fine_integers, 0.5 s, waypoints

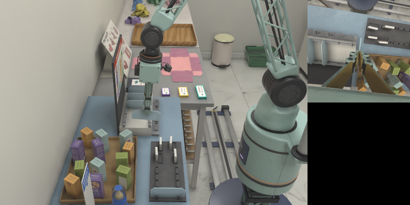R 595 13 155, 7 3 -100, 0 100 3, 1. Camera 556 1067 914, 1 -83 -56, -100 -1 0
59481,1277,15505,16,30732,490,142

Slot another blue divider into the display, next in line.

63634,-8129,13770,45,30413,-4,0
